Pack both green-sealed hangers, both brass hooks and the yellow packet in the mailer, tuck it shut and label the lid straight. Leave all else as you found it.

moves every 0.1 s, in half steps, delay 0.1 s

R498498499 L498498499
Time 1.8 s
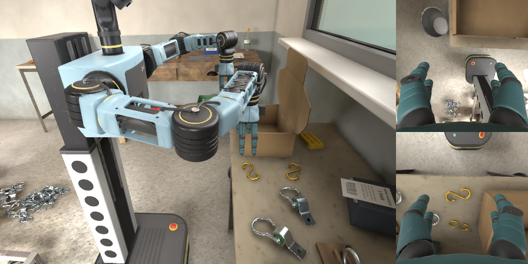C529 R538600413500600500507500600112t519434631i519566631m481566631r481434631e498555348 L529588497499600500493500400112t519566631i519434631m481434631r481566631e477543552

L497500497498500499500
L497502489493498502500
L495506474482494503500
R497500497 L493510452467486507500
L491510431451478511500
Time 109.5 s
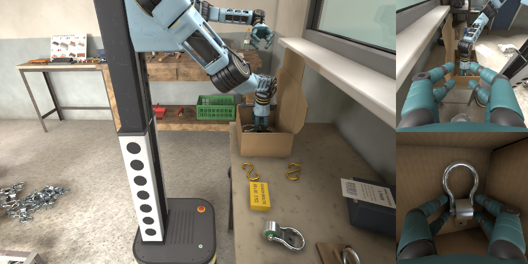C529 R567625483502597522508477597048t518467631i519532631m481532631r481468631e522544413 L576543535493542410400500508025t518521632i519479631m481480631r481521631e503509585

R498408498e521486459
R498370496
R495360493t500494500i500507500m500506500r500493500
R494368481t500493500i500508500m500508500r500492500
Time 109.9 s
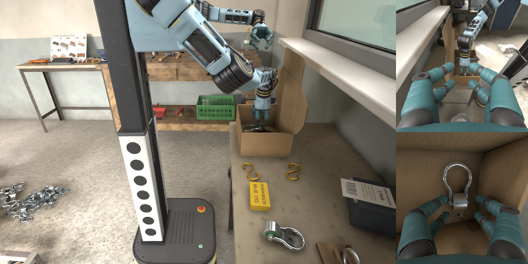C529 R567614483502597523508477597049t518467631i519532631m481532631r481468631e524543408 L576543535493542410400500508025t518521632i519479631m481480631r481521631e503509585

R489386461498500502500
R483420427496502502500
R476454396494504503500
R471478373494504503500
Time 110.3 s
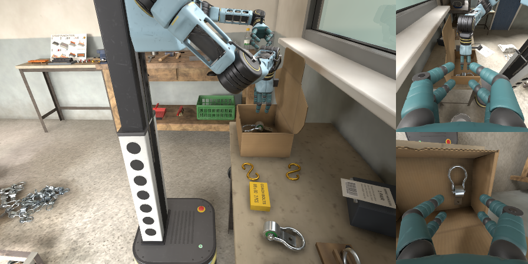C529 R566596478502598522509478597062t518461631i519539631m481539631r481461631e526540399 L576543535493542409400500508025t518521632i519479631m481480631r481521631e503509585

R467492359494504503500
R467498353492504501500
R466502351492504501500
R464502351492504503500
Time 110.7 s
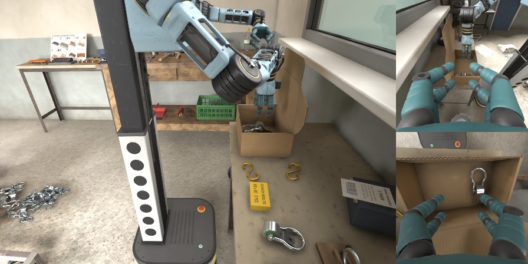C529 R562593458502598519511481597063t518461631i519540631m481540631r481460631e521539381 L576543535493542410400500508025t518521632i519479631m481480631r481521631e503509585

R466502351492506503500
R466502351492506503500
R466504351492506503500
R468506351492504503500
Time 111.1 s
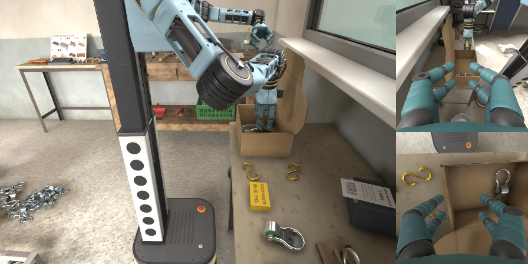C529 R557594435502599516514484598063t518461631i519540631m481540631r481460631e512535364 L576543535493542410400500508025t518521632i519479631m481480631r481521631e503509585

R470510350492504503500
R472516352492504501500
R476522352492506501500
R479528353492506501500
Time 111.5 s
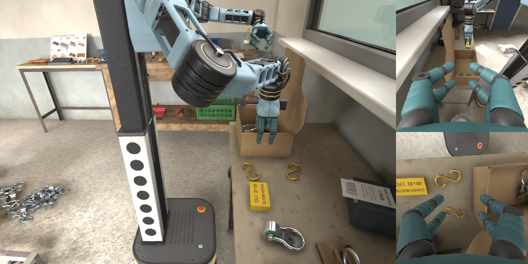C529 R552595412501599512516488598063t518461631i519540631m481540631r481460631e501526350 L576543535493542410400500508025t518521632i519479631m481480631r481521631e503509585

R481530353492506501500
R483532355492504501500
R483534355492504501500
R483536353492504501500
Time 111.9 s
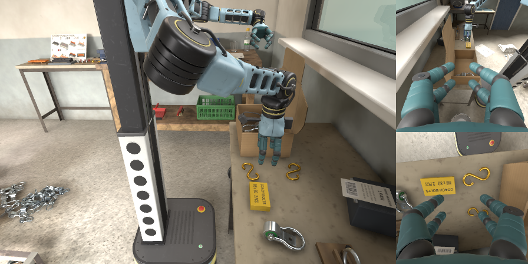C529 R550600390501600508519491598063t518461631i519540631m481540631r481460631e492517342 L576543535493542410400500508025t518521632i519479631m481480631r481521631e503509585

R483534353492506501500
R483534355492506501500
R483534355492506501500
R483534355492506501500
